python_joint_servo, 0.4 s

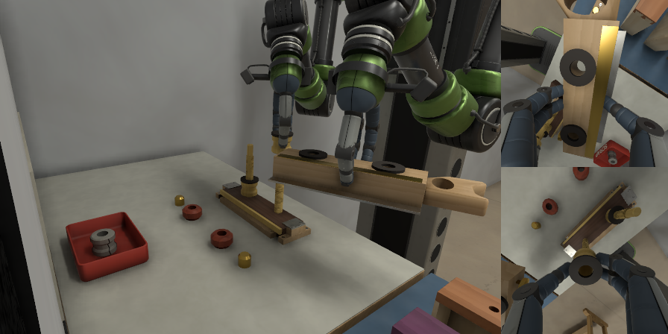R joints -26 2 128 14 -92 163, 432 -20 1043, 0 0 -100, -67 -74 0, 31, tips 0 -24 145, 12 24 146, -12 23 146. L joints -9 8 124 -16 -103 -157, 485 178 1051, -13 -5 -99, 92 36 -14, 51, tips 0 33 145, 12 -35 146, -12 -35 146. Torso joints 707. Base. Camera 884 429 1203, -60 -73 -34, -78 63 2
right.servo_j([-0.452, 0.033, 2.238, 0.247, -1.607, 2.852])
right.gripper.move(0.031)
right.move_thumb(0.000, -0.024, 0.145)
right.move_index(0.012, 0.024, 0.146)
right.move_middle(-0.012, 0.023, 0.146)
left.servo_j([-0.156, 0.142, 2.157, -0.278, -1.795, -2.745])
left.gripper.move(0.051)
left.move_thumb(0.000, 0.033, 0.145)
left.move_index(0.012, -0.035, 0.146)
left.move_middle(-0.012, -0.035, 0.146)
torso.move(0.707)
base.move(0.000, 0.000, 0.000)

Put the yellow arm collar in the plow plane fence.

right.servo_j([-0.452, -0.009, 2.200, 0.247, -1.530, 2.833])
right.gripper.move(0.016)
right.move_thumb(0.000, -0.017, 0.143)
right.move_index(0.012, 0.016, 0.145)
right.move_middle(-0.012, 0.017, 0.145)
left.servo_j([-0.156, 0.143, 2.158, -0.279, -1.799, -2.746])
left.gripper.move(0.036)
left.move_thumb(0.000, -0.007, 0.129)
left.move_index(0.012, 0.000, 0.133)
left.move_middle(-0.012, 0.000, 0.134)
